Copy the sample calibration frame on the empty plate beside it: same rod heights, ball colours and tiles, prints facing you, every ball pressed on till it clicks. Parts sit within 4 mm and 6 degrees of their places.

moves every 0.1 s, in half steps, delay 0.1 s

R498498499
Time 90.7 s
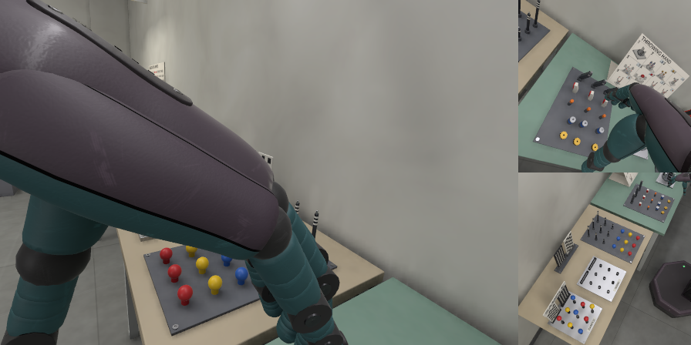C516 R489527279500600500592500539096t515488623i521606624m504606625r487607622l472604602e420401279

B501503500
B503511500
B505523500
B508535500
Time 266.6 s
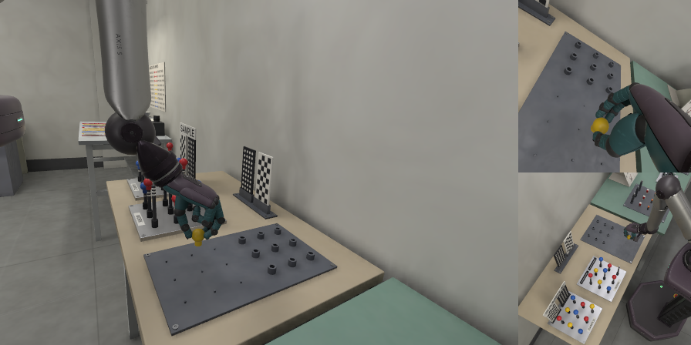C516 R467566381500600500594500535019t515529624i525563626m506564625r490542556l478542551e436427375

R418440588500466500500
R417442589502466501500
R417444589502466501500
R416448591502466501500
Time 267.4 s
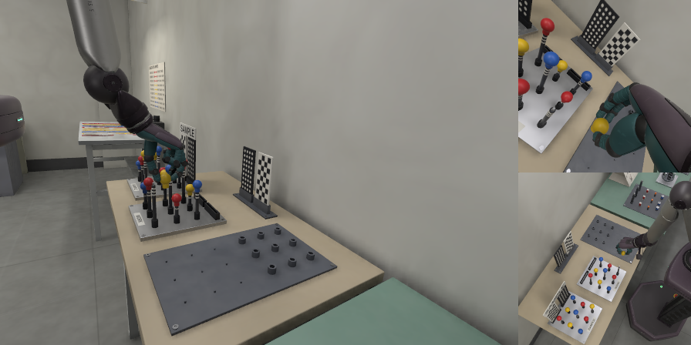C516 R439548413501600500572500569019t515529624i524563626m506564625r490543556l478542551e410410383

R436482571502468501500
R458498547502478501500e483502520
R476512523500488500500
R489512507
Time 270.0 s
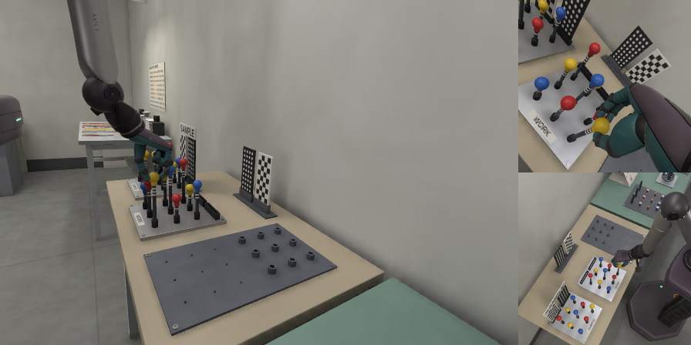C516 R430555424501600501561499579019t515529624i524563625m506564624r490543556l478542551e410416394

R497498493t501507498i500497499m500497499
R497496493t500499500i500501500m500501500
R498498496t500497500i499503500m500503500
Rt500496500i499505500m500505500
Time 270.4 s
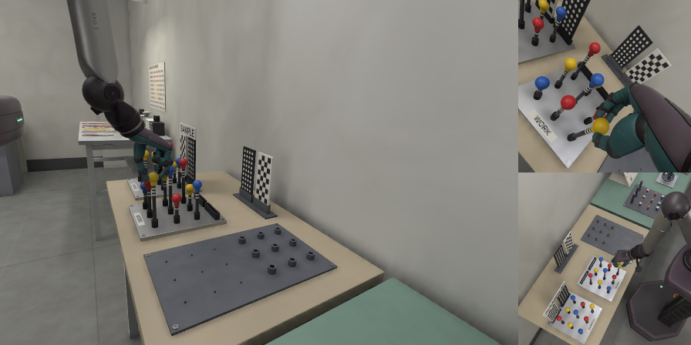C516 R430554423500600500561500579023t515527624i524564625m506565625r490543556l478542551e410415393

R499494497t500493500i499510500m500509500r500498504l500498504
R501476498i500508500m500507501r500499503l500499503
R506456502t500505500i500496500m500497501r500498510l501498508
R531444518t500506500i500495500m500496501
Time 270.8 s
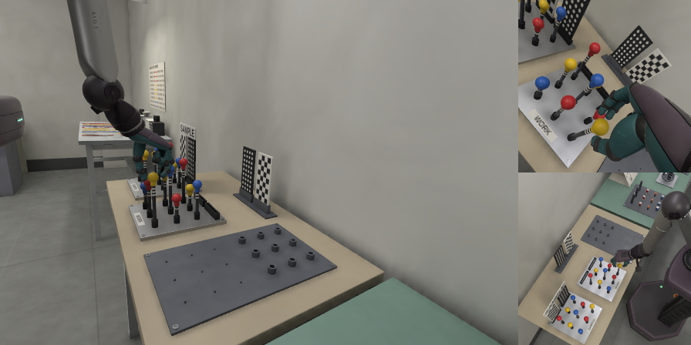C516 R430552424500600500561500579037t515520624i523573625m506573625r490542559l478540554e408413391

R563442535500502500500i500495500m500495500r500499506
R593448555497506498500t500501500
R607456566494512494500t501506499i500496499m500496499r500500499
R613462572493514493500t500503500i500497500m500496500r500499500
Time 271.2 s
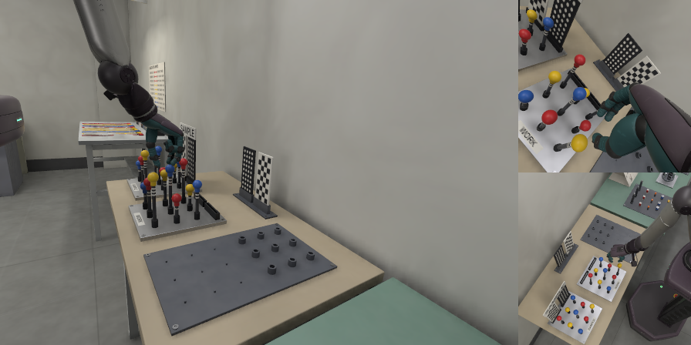C516 R441543430500600499563501578026t515527624i523567625m506568625r490540566l479539559e406409385

R613468572493516493500t501507498i500496499m500496498r500500499l500500499
R616472571493516493500t500499500i500500501m500499500r500500501l500500501
R617476570492516490500t500507498i500497499m500497499r500500499l500500499
R618478572492516490500t500496501i500501500m500502501r500500501l500500501
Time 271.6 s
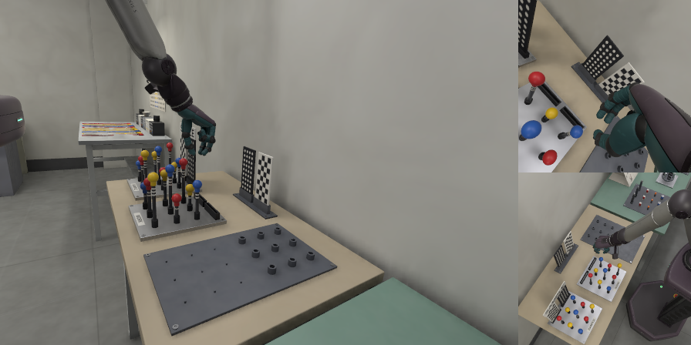C516 R461538443504600494570502572017t515531623i523564625m506564624r490540566l479539559e405413394

R616480574492518490500t500505499i500497499m500497499r500500499l500500499
R616482574492518490500t500496502i500502501m500501501r500500501l500500501
R618486572492516490500
R618490572492516490500m500502501
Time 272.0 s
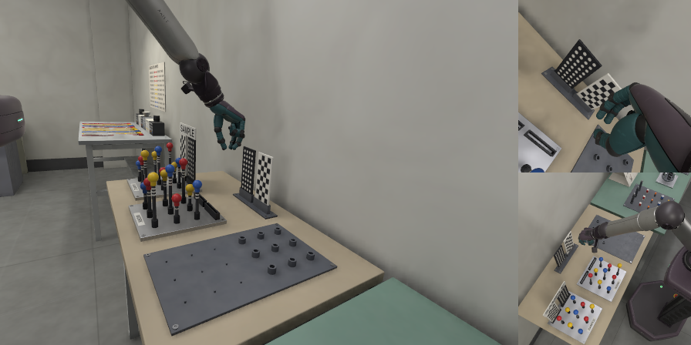C516 R482535455508599488577502564015t515532624i523563625m506563625r490540566l478539559e406424406

R616496571492516490500
R604504564492516490500
R585512552492516490500
R555518533
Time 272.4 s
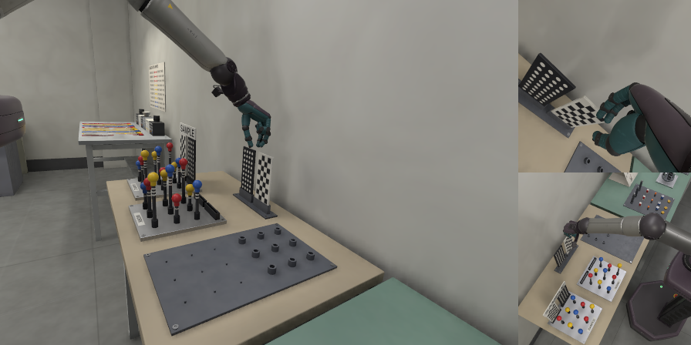C516 R502535467511598482582501557019t515530625i523564626m506564625r490540566l478539560e412440416

R530520517
R512514503
R504508498
hold
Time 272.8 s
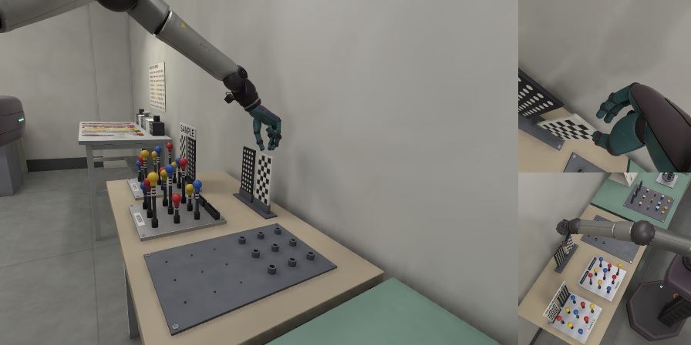C516 R507538471512597480584501554019t515530625i523564626m506564625r490540566l478539560e414447419

hold
hold
R497534498
R495566497t500502500i500499500
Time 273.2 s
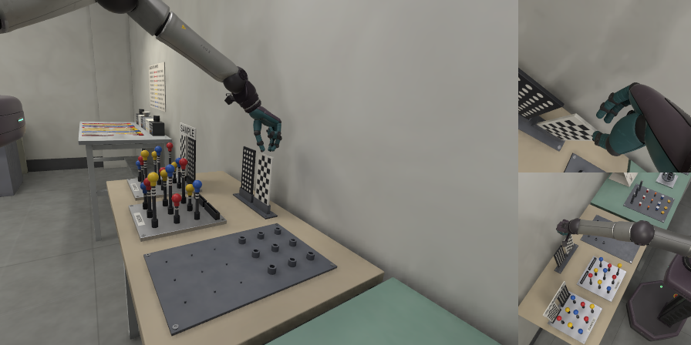C516 R507539471513597480584500554019t515530625i523564626m506564625r490540566l478539560e414447419

R495578497i500498500m500498500
R498558496
R499530497
hold
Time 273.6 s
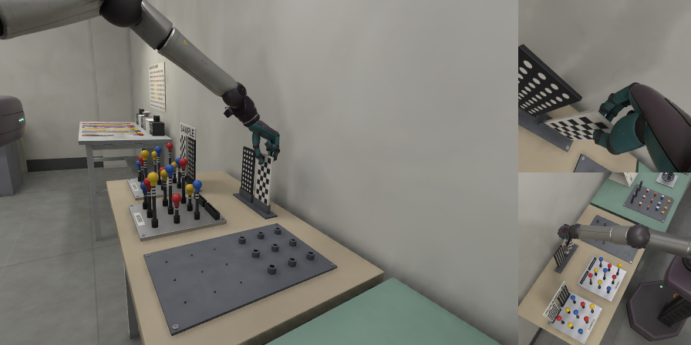C516 R507551471512597480584500554016t515531625i523562626m506563625r490540566l478539560e415454421

hold
Rt500506500i500494500m500495500
hold
R498498496t500506500i500494500m500495500
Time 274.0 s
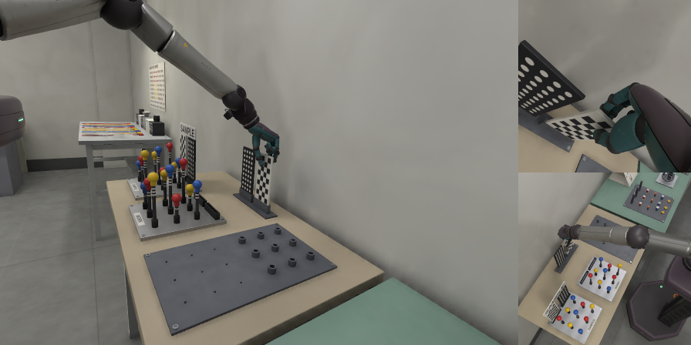C516 R507551471513597480584500554008t515535625i523558626m506559625r490540566l478539560e415454421

Rt500506500i500494500m500495500
Rt500506500i500494500m500495500
Rt500501499i500499499m500495500
Rt500509497i499495498m500498498r500500499l500500499
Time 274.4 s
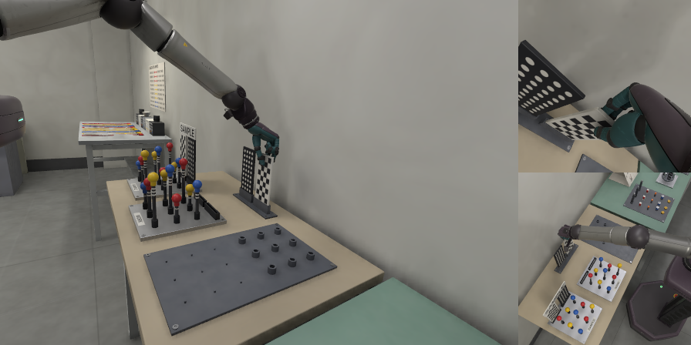C516 R507551471513597480584500554003t515537626i524555627m506555626r490540566l478539560e415454421

Rt501519493i498491496m500494496r500500497l501500498
Rt503528488i497487495m499491494l501500497
Rt503528487i497486494m499489494r500500497
Rt503527488r500500497l501500497
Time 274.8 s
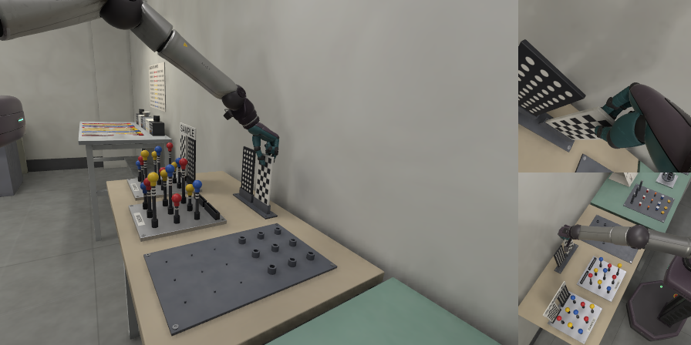C516 R507551470513597480584500554000t515540624i524555626m506555625r490540563l479539557e415454421

Ri497485494m499488494r500500497
Rr500500497l500500498
Rr500500497l500500498
hold
Rr500501497l500501498
R499494497
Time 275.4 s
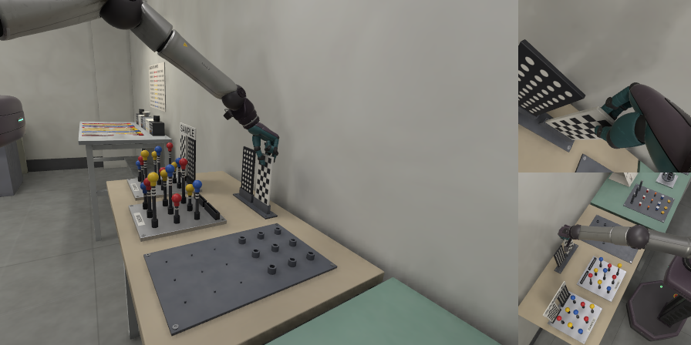C516 R507551470513597480584500554000t516539625i526554626m506555625r490540559l479540554e415454421

R499478497
R499456497m500489494r499501499l500501498
R495428497
R484410495
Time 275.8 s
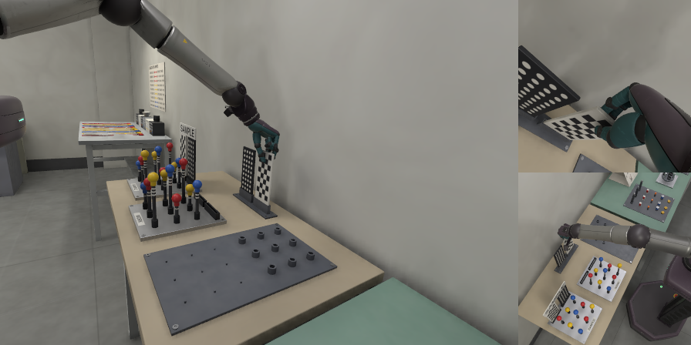C516 R507546470513597480584500554000t516539625i526554626m507555625r490541557l478541551e414451420

R452412493505500503500i494485493r500501499l500501499
R418430488510500504500
R388456486513500506500
R378474484515500507500
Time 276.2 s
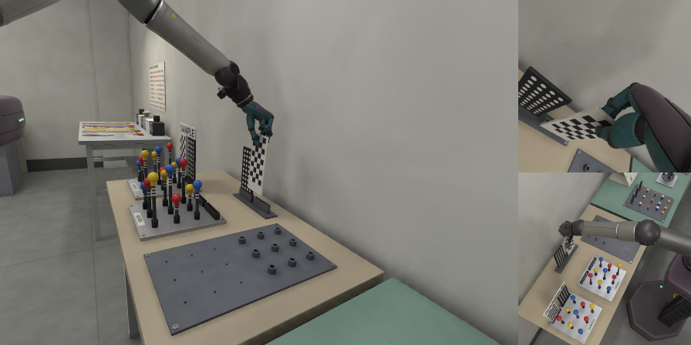C516 R496533470511598484584499554000t515539625i522554626m507555625r490542556l478542551e405436417

R375488484515500507500
R373496483515500507500
R373506483514500509500
R376514483514500509500
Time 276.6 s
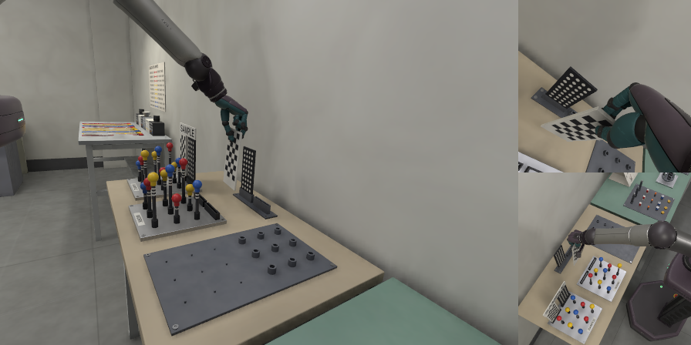C516 R474532468507599493584497554000t515539625i522554626m507555625r490542556l478542551e392425414

R394524485514500509500
R414530486513500506500
R447530490508500505500t505527488i498486494r500501500
R471528493505500503500
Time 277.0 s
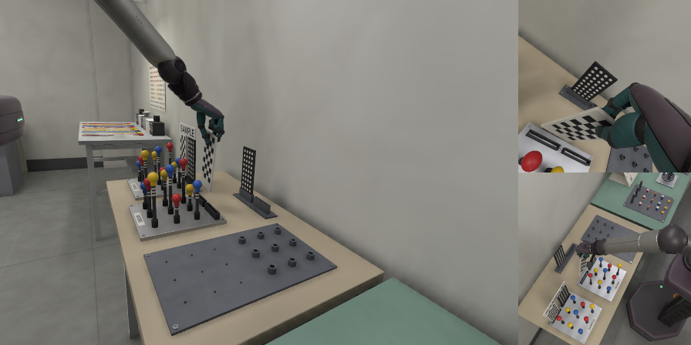C516 R458537466504600501584496553000t515539625i522554626m507555625r490542556l478542551e385422413

R490518496
hold
hold
hold
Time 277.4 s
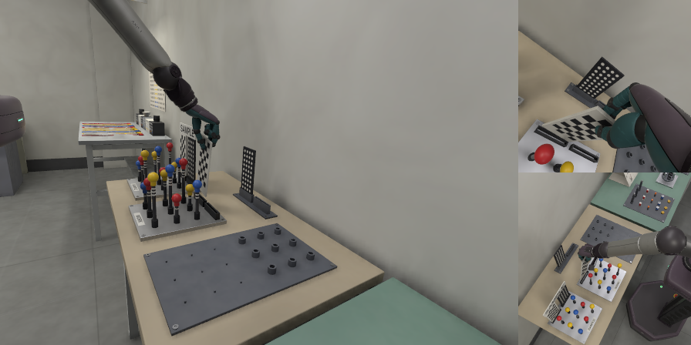C516 R457540466503600501585497553000t515540625i522554626m507555625r490543556l478542551e385423414

R494502498
R488508500500502500500
R488512500
R492514497
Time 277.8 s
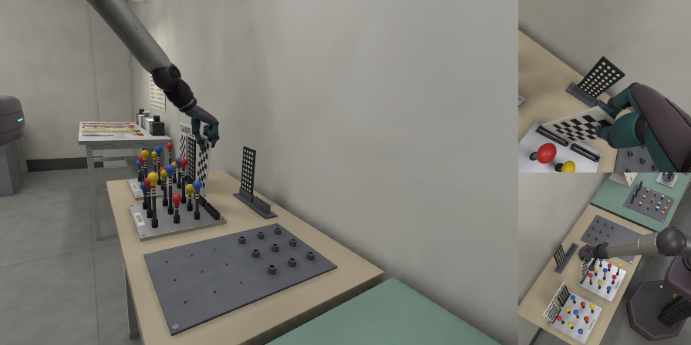C516 R456541466503600501585497553000t515540625i522554626m507555625r490543556l478542551e384424415

R498512496
R502512494
R500508496
hold
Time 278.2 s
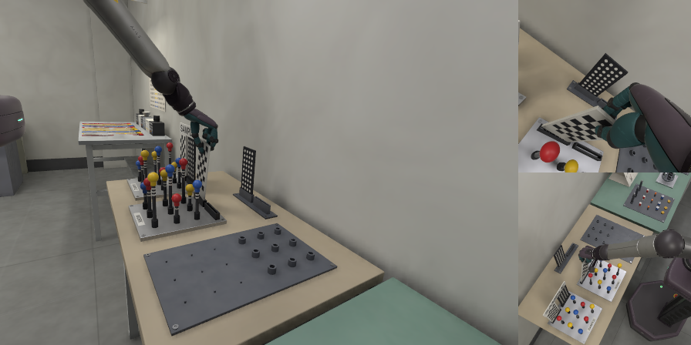C516 R456544466503600501585497552000t515540625i522554626m507555625r490543556l478542551e384425417

hold
hold
hold
R498498499494502494500
R496498502485502490500
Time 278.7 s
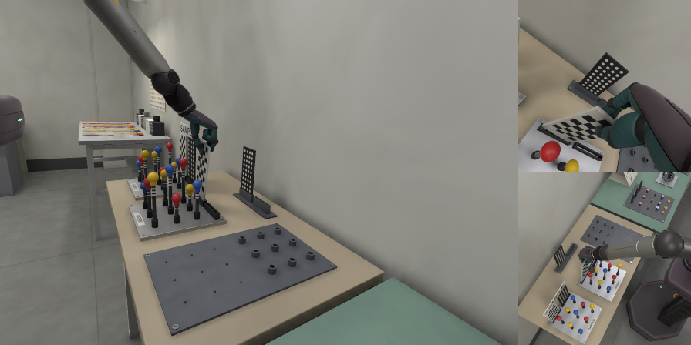C516 R456544466503600501585497552000t515540625i522554626m507555625r490543556l478542551e383426417

R488500511476500485500
R483502523475500484500
R478504531475500484500
R477506533477500483500
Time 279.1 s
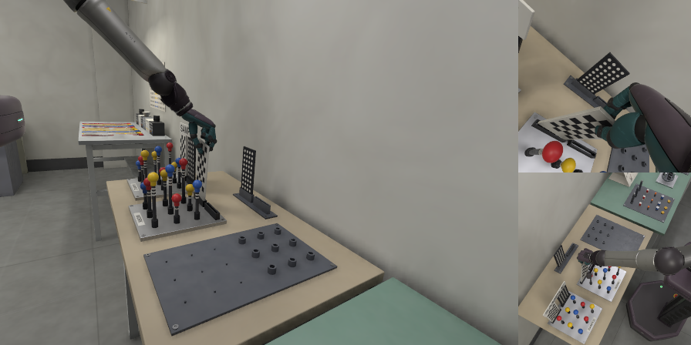C516 R454545469512598487585497552000t515540625i522554626m507555625r490543556l478542551e369435425

R480508528483500487500
R485510519
R493514507498500499500
R497514501505500503500
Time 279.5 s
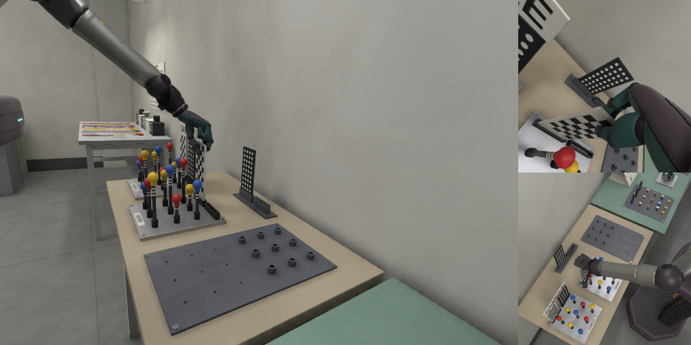C516 R451546473517596479585496553000t515540625i522554626m507555625r490543556l478542551e362442428

R500518496508500505500
R500516496508500505500
Rt504527488i499487495m498488494
R499504497503500502500
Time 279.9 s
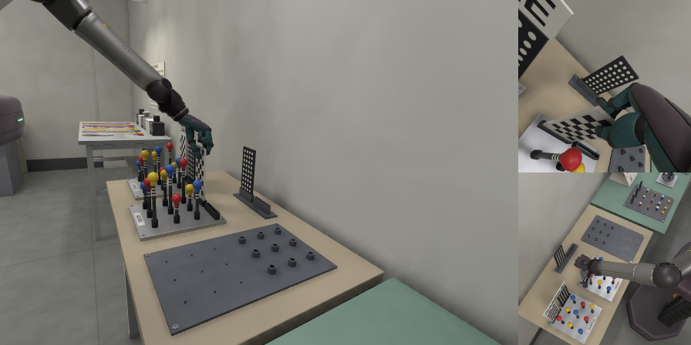C516 R452550473514598483585497552000t515540625i522555626m507555625r490543556l478542551e365442429

hold
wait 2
R498498496t502514495i499494498m499494497
Rt499500500i499500500m500499500
Rt500498500i500502500m500502500
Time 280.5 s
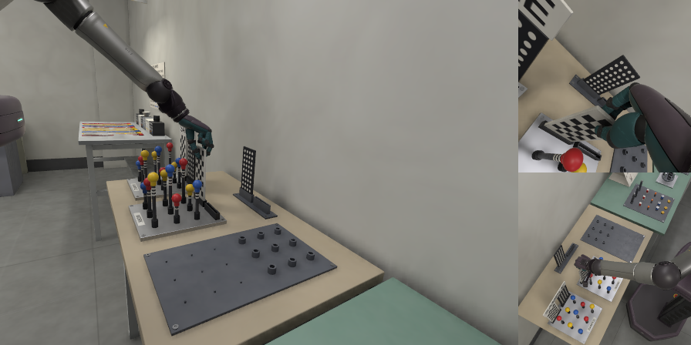C516 R451550473514598484585497553001t515539625i524555626m506555625r490543556l478542551e365442428

R498498496t500496500i500504500m500504500
Rt500491499i501513500m500511499r500499502l500499501
R498494496t500490499i500510499m500510500r500498504l501497503
R498478499t500494499i499505499m500505500r500499503l500499504
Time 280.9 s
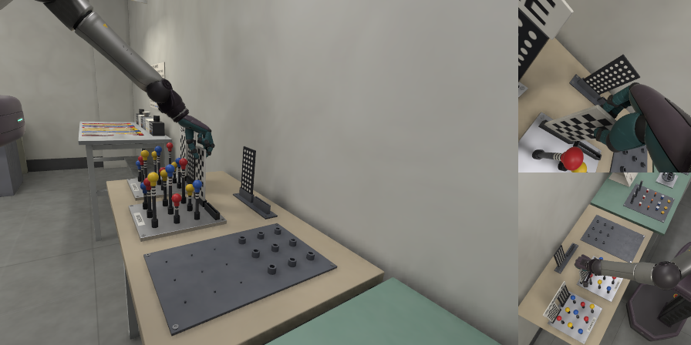C516 R451550473514598484585497553019t515531624i524565626m506564625r490542558l478541552e365442428

R499458497t500498500r500499506l500499503
R503432499l501499506
R511416502i500499500r500499505l501499505
R537412516r500499503
